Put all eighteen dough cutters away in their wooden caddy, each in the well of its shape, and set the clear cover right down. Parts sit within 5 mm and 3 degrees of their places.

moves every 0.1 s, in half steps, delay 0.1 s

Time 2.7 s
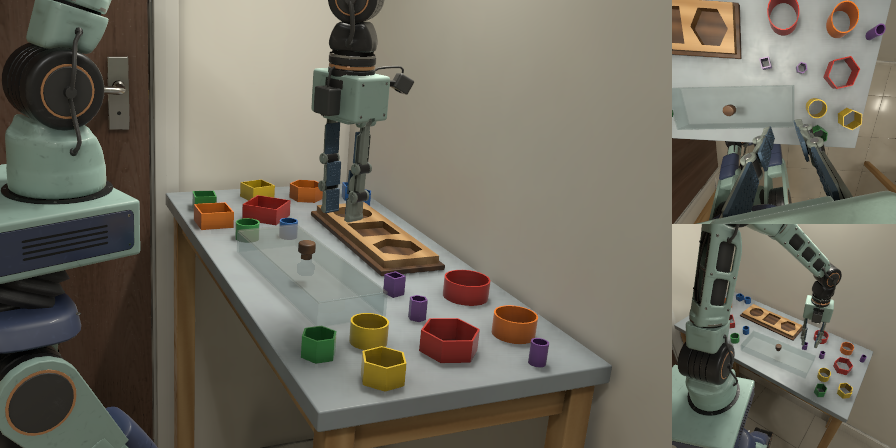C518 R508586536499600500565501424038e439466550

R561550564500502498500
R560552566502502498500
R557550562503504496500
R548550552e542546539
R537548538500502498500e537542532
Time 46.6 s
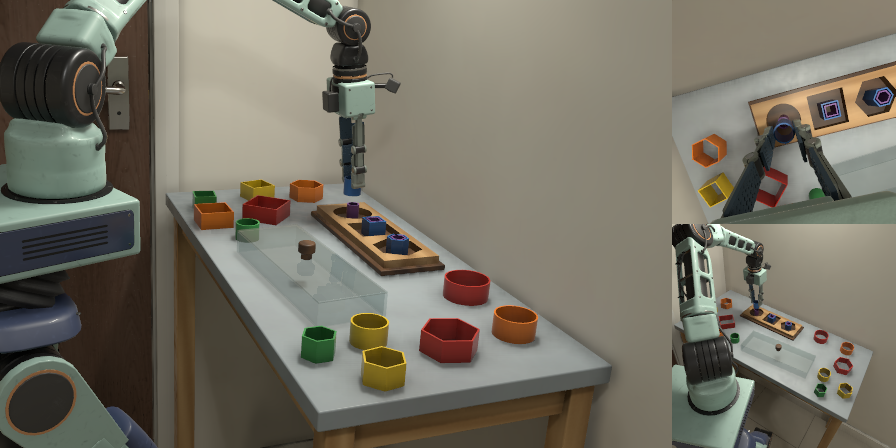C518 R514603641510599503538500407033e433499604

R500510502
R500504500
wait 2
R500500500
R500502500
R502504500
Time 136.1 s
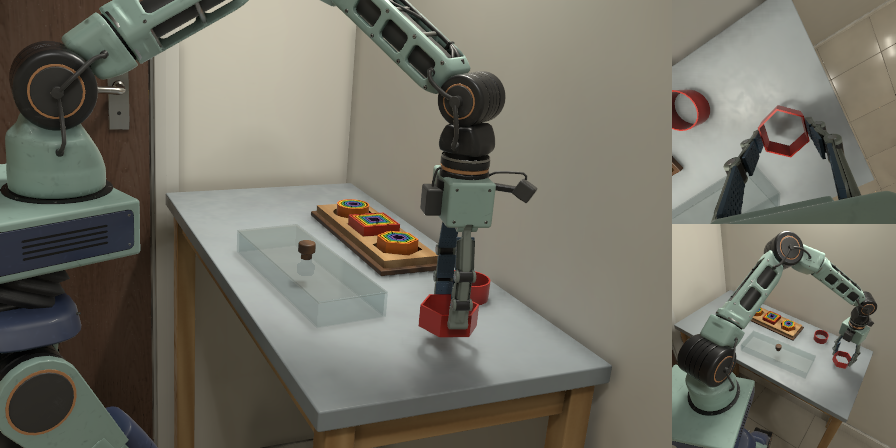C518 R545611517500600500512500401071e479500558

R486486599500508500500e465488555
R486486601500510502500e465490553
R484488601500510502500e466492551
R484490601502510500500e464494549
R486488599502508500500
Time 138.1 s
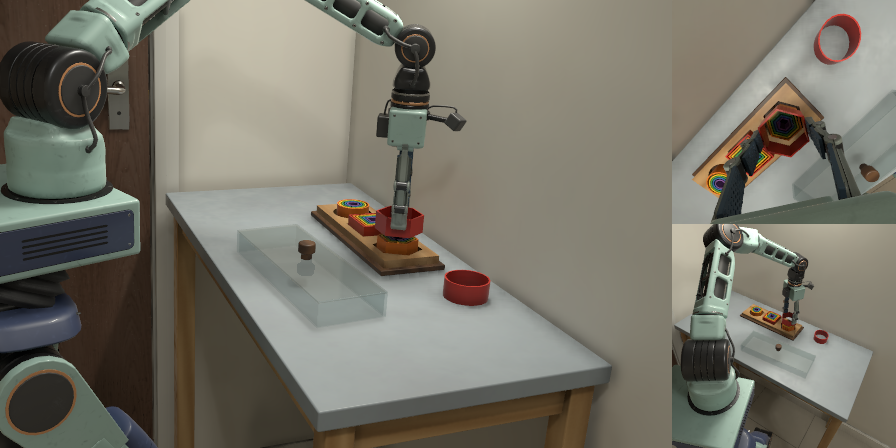C518 R534605596500600500487500401071e453501595

hold
R500504500500502500500
R500510500
R500520500
R500528500
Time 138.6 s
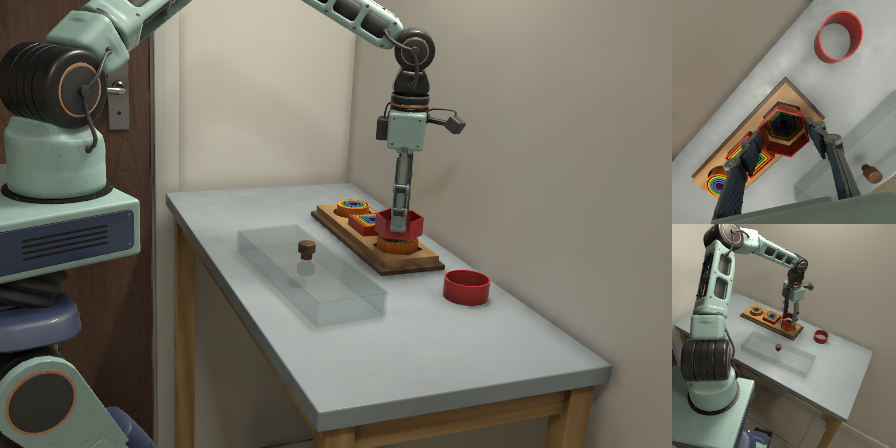C518 R534607596500600500486500401071e453501595

R500532498
R500532498
R500528500
R500520500
R500510500
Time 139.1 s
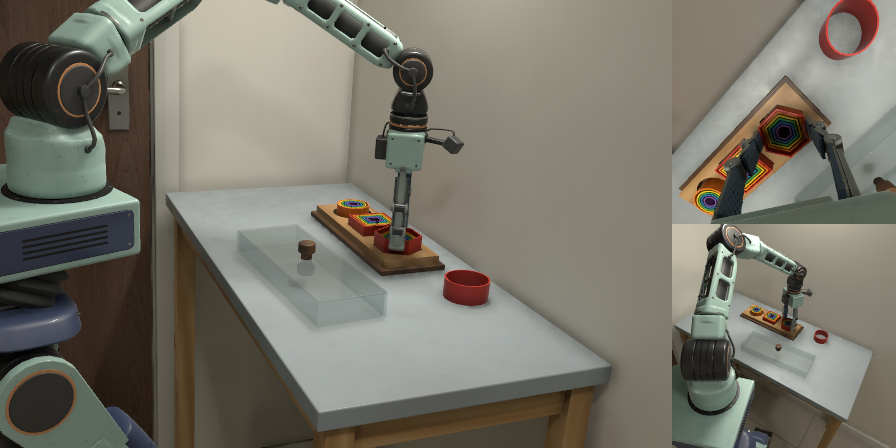C518 R534615596500600500486500401071e456505596

R500504500500500500511
hold
hold
R500500500
hold
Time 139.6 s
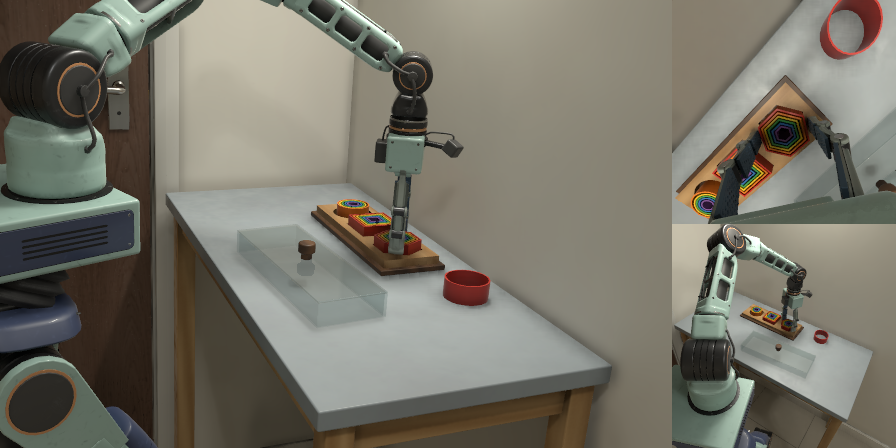C518 R534616596500600500486500401082e456506596

hold
R500482500e491496503
R503464496
R511454483500494498500
R524456465501486496500
R539474443501476496500
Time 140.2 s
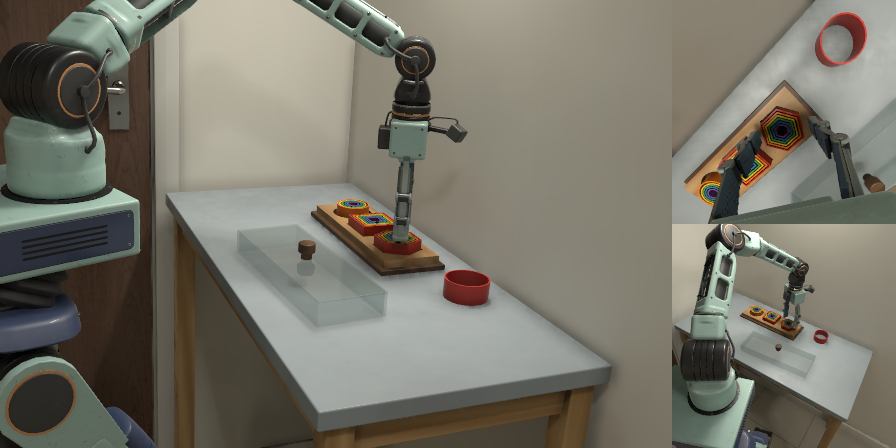C518 R535609593501600500489500401082e455503595

R550490427501470494504
R557500420501466494500
R555500422501466492500e543502458
R555500420499468492500
R553502423499468492500
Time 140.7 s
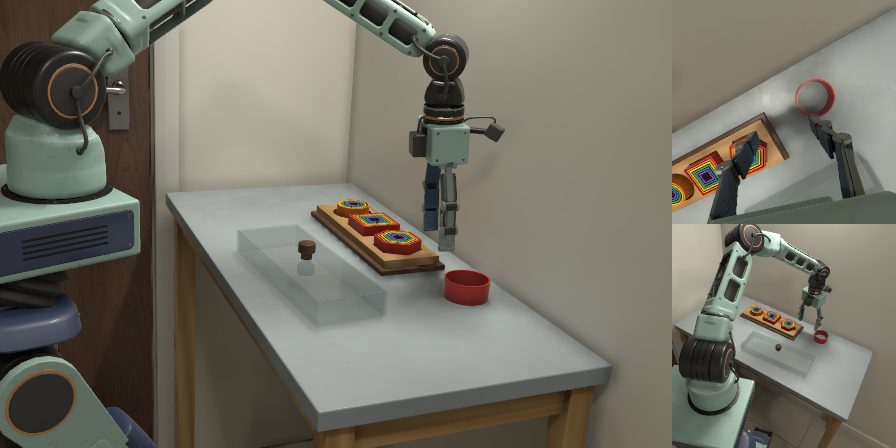C518 R549607573506600502519501402086e465500584

R547512432501472494500
R536522449501480496500
R521524471501488496500
R508522489
R500514498
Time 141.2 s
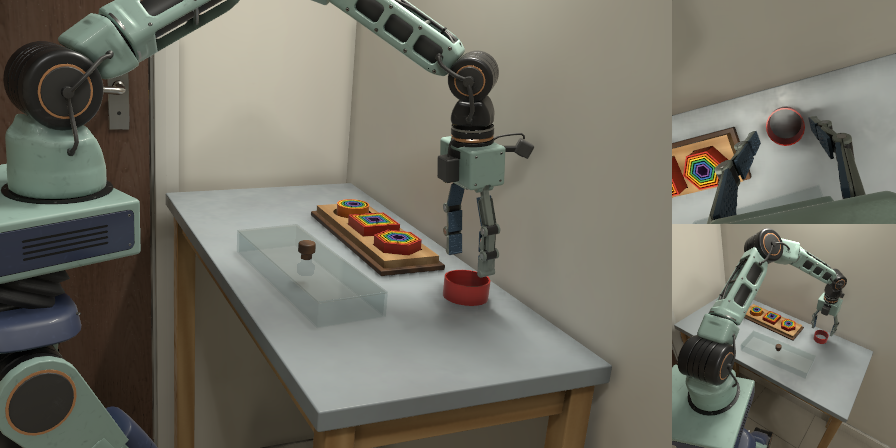C518 R559611560509599504538501407086e475503573

hold
hold
R500500500
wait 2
R500510500
R500522498
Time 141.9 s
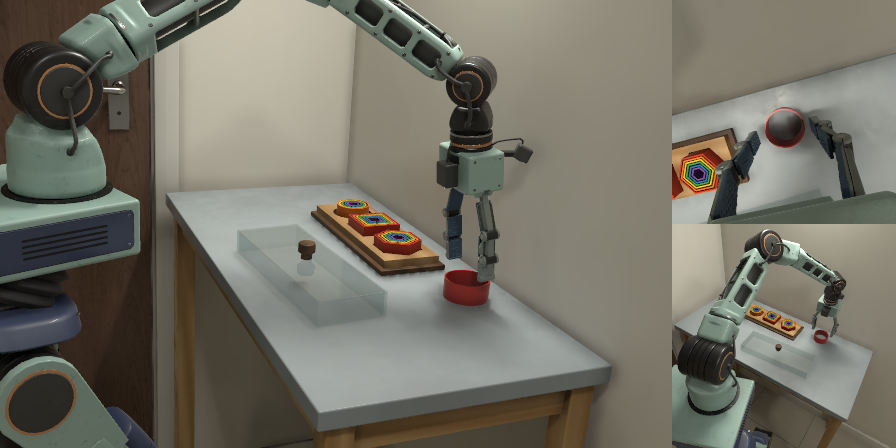C518 R559612560510599504538500407086e475504573

R502528498
R500528498
R500520500
R500512500
hold
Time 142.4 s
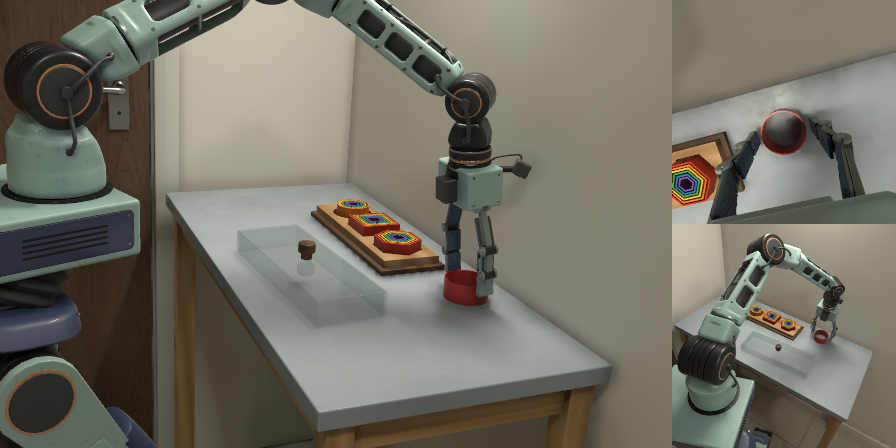C518 R559619559510599504538500407086e477507573

hold
R500500502500500500483
hold
R500502500
hold
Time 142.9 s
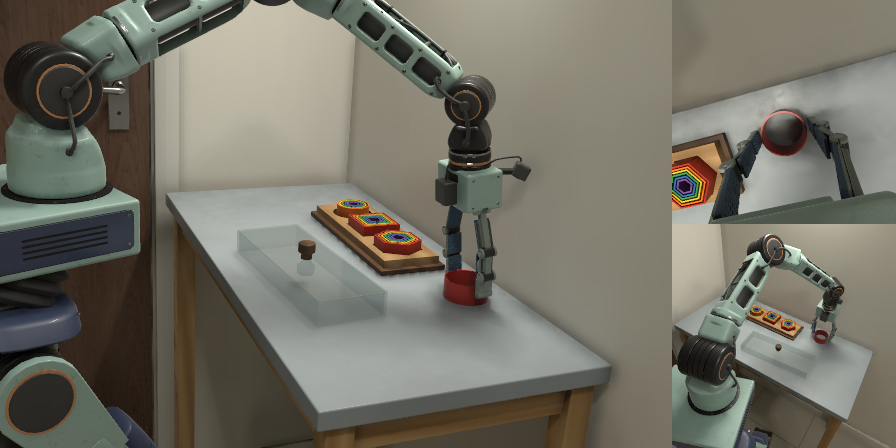C518 R559619560510599504538500407075e477507573

hold
hold
R500484500e493496507
R497466504
R489450520
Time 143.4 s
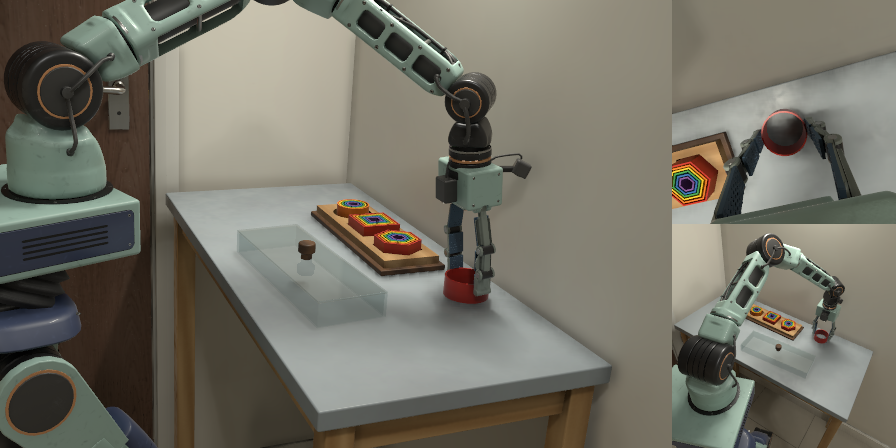C518 R559617560510599504538500407071e477507574

R480448539
R468456562
R460464575
R456472584
R454480588e449486543
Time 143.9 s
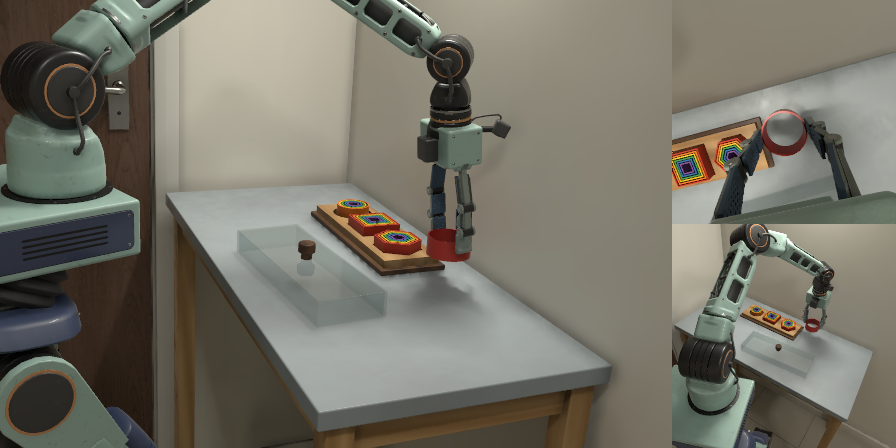C518 R551605574510599504538500407071e467498579

R454488586e451492543
R453492590
R453494590
R452496588
R452496588
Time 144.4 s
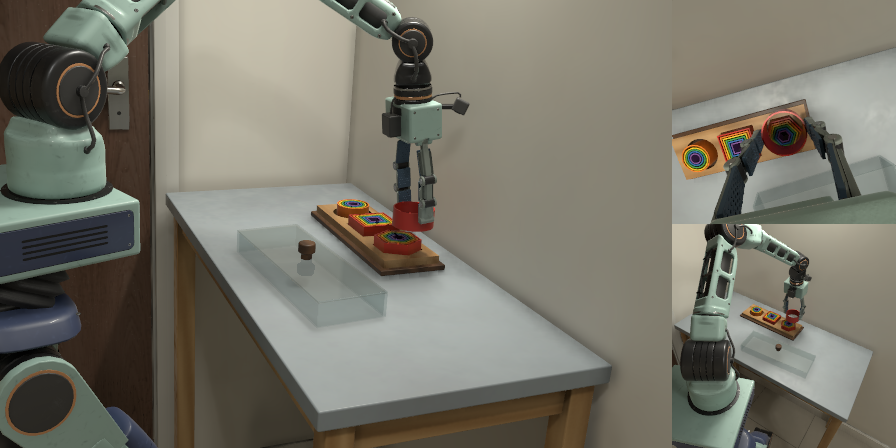C518 R538602598510599504538500407071e453495590

R454496588e458506534
R453496590
R454496588
R451496590
R454496586
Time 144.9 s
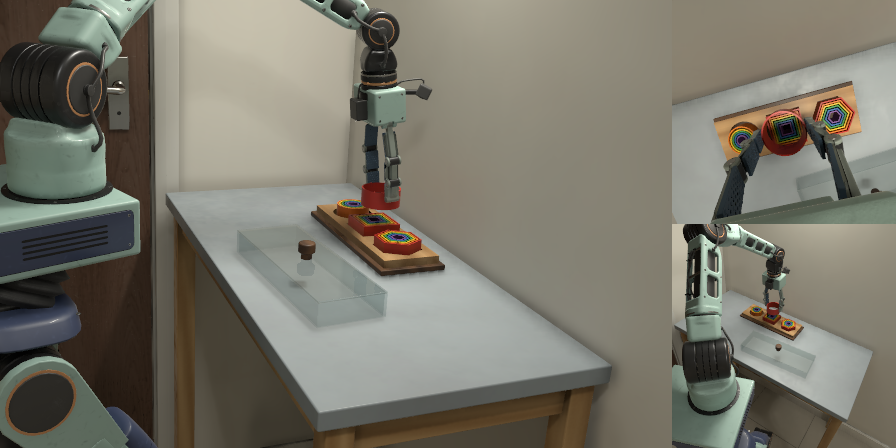C518 R525601623510599504537500407071e441496598

R459498579
R465500565502500500500e474516522
R472512548
R483522530
R494524513
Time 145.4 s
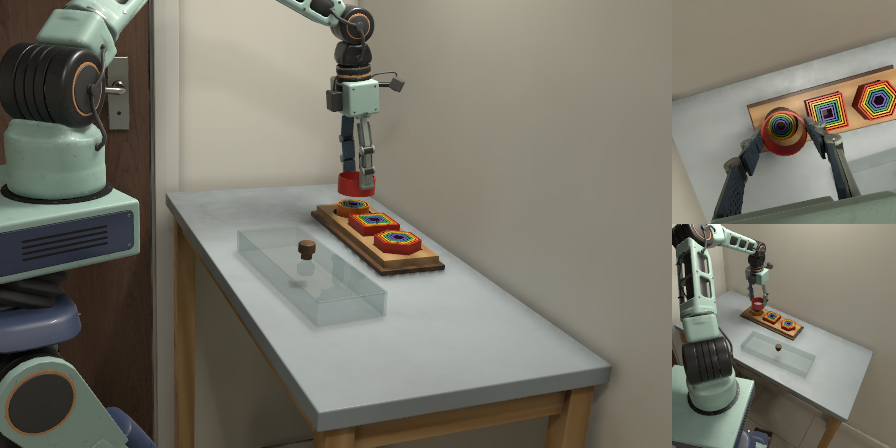C518 R515602640510599504537500407071e434500604

R497516506
R500508502
R500504500
hold
hold
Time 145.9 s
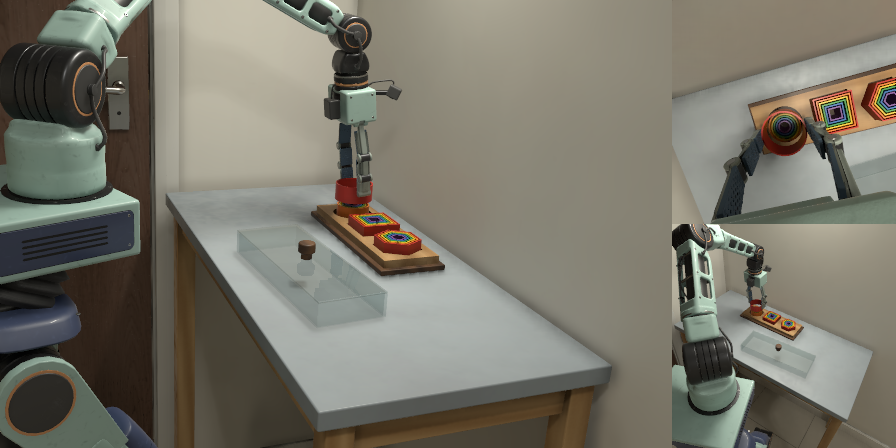C518 R515606641510599505538501407071e434502605

R500504500
R500510500
R500520500
R500528500
R500532500
R500532500
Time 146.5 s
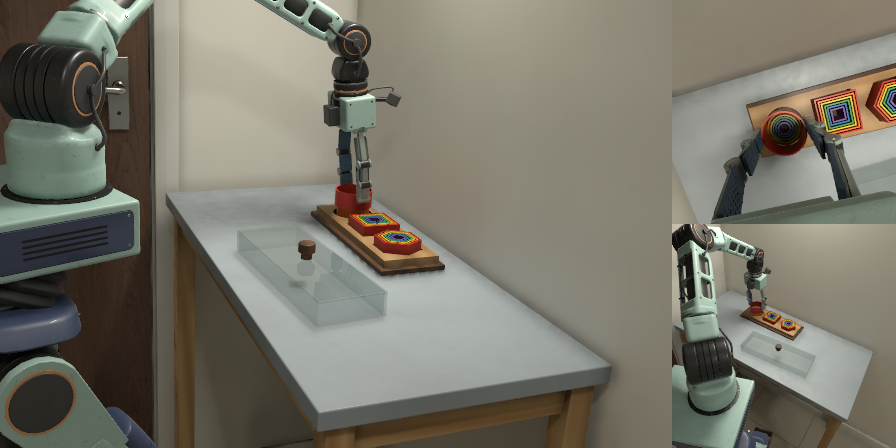C518 R515610642510599505538500407071e435504606

R500526498
R500518500
R500512500
R500506500500500500511
R500502500
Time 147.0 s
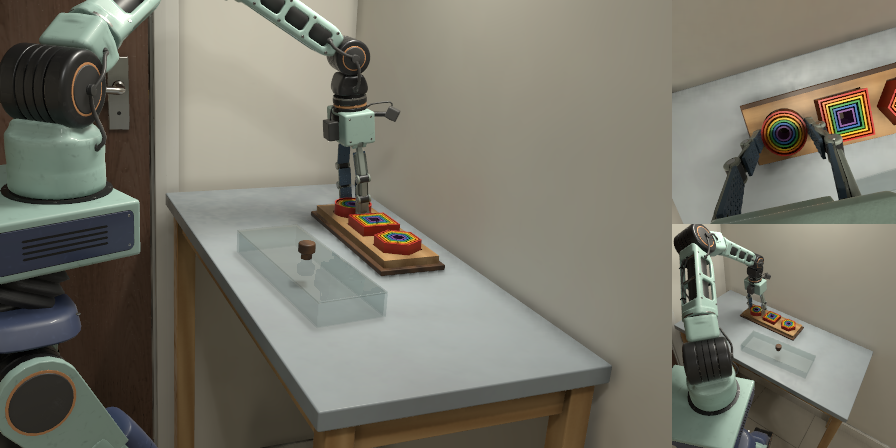C518 R515616641510599505538500407071e436506607

hold
hold
hold
hold
R500482500
R499464496
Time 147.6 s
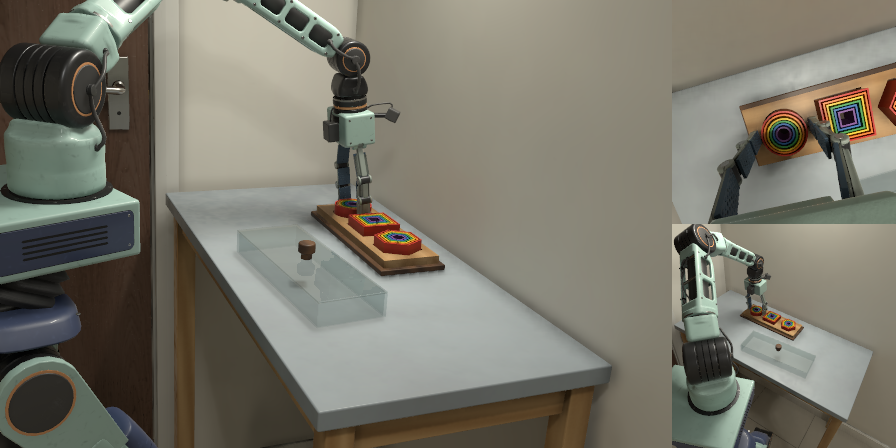C518 R515616641510599504537500407082e436506607

R493452479
R488452460500498502500e481458481
R484464435
R477480413497498504460
R477486403495496503500
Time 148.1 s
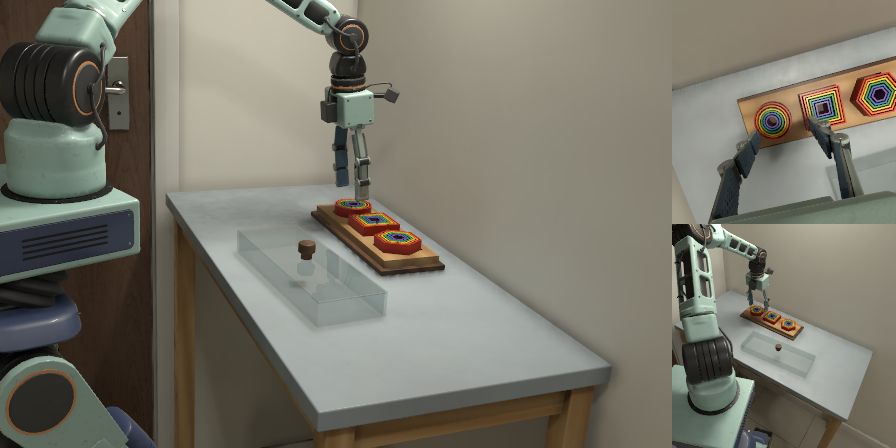C518 R513605633509599505538501408082e432496602

R475486403495496505500
R474488405
R475488403497498504500e490460460
R474486405497496506500e492466462
R474486405
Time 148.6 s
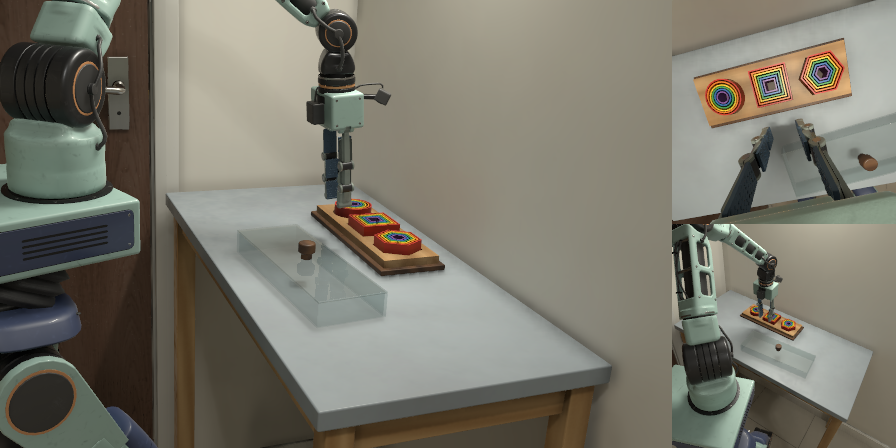C518 R506602606506600503541501409042e430483591

R477486403495498503500
R475488403495496505500
R476488405
R476490407497498504500
R478498420495498505500
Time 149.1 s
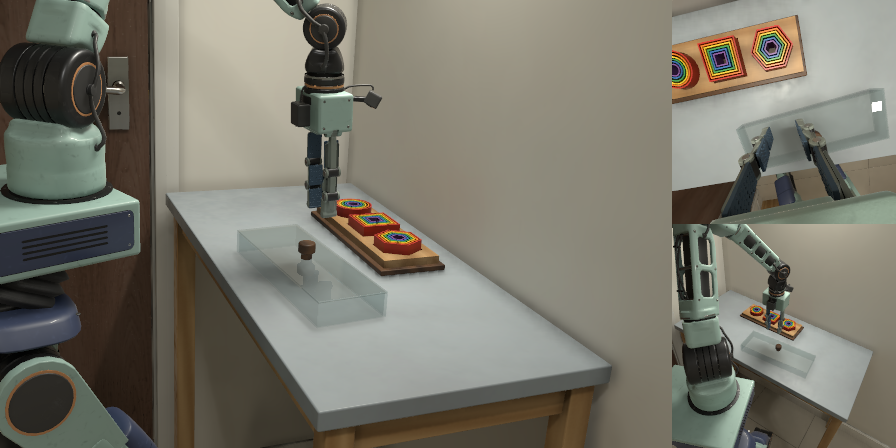C518 R499598580503600502544501410042e429473577

R486510437
R491520464e512504502
R496522485e512508512
R499514496e509508509
R500506500
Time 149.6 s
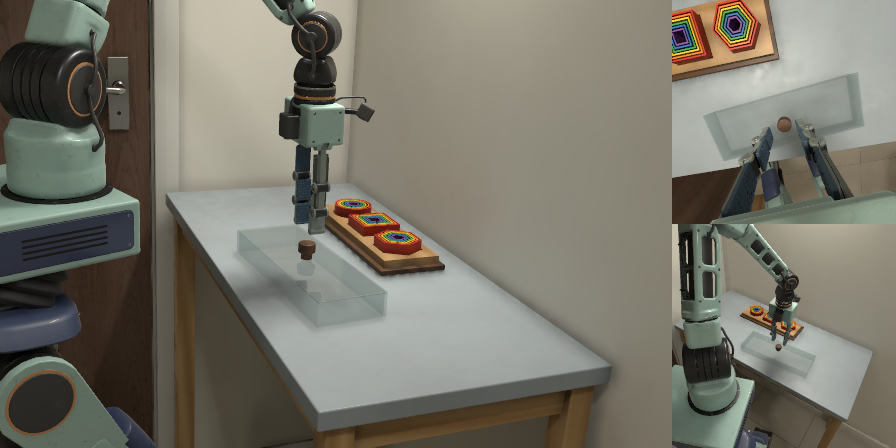C518 R495601566500600500545500410042e431471573

R500500500500498500500
hold
hold
hold
R500514500
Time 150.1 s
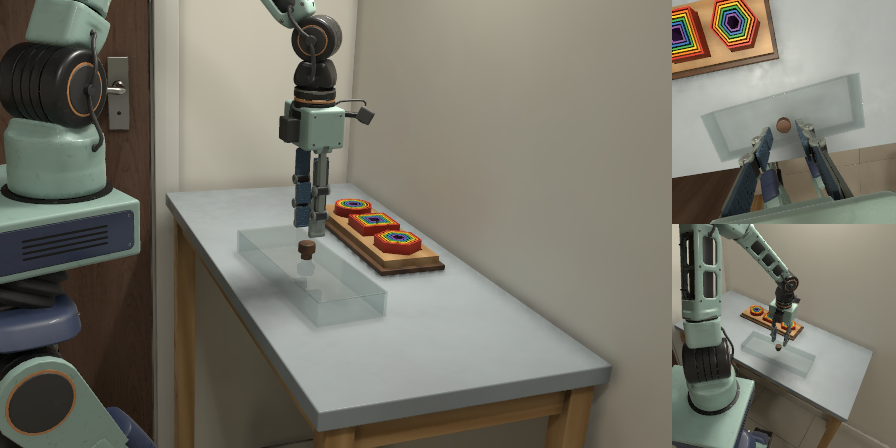C518 R495602566500600500545500411042e431471573

R498528500
R498536500
R500534500
R500526500
R500514500500498500476
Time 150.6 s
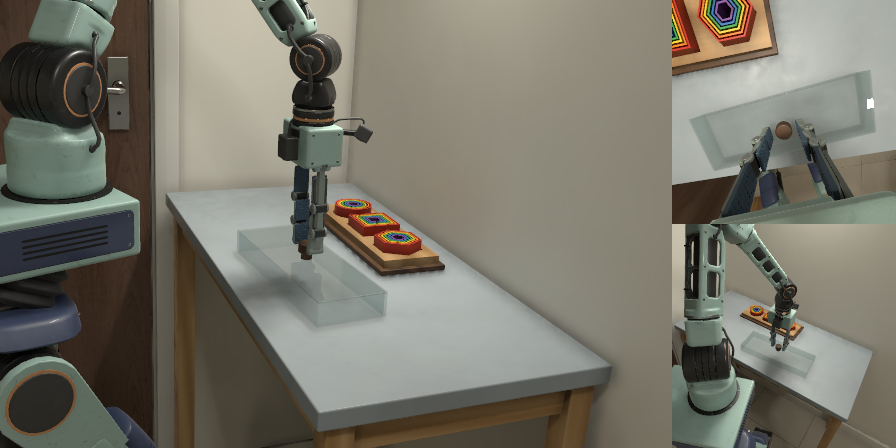C518 R495609566500600500545500411042e436474576

R500506500
hold
hold
hold
hold
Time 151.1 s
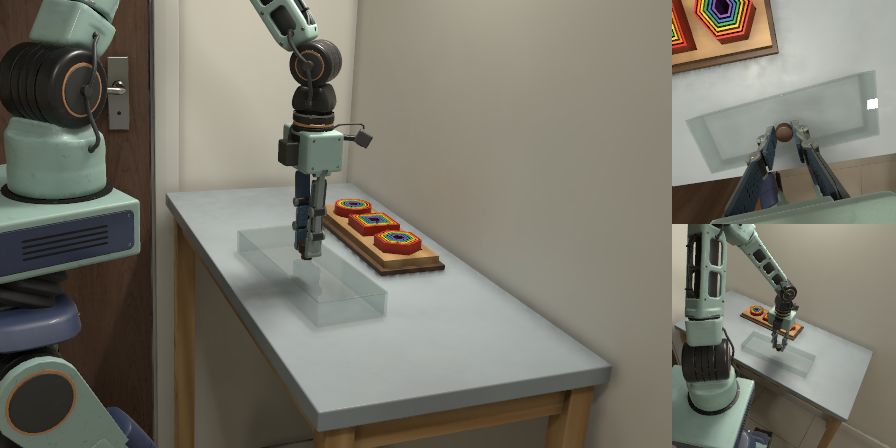C518 R495611566500600500546500411027e437475576

hold
R500482500
R500458502
R501434504
R508424513e456476483
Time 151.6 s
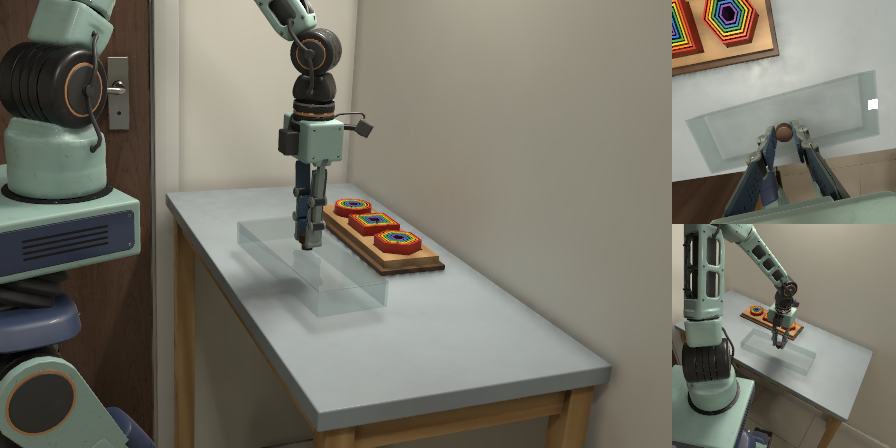C518 R495605566500600500546500411027e434473575

R526442543500502500500e476498510
R543468576500504500500
R552486593500504500500
R552492595500504500500
R552494595502504498500
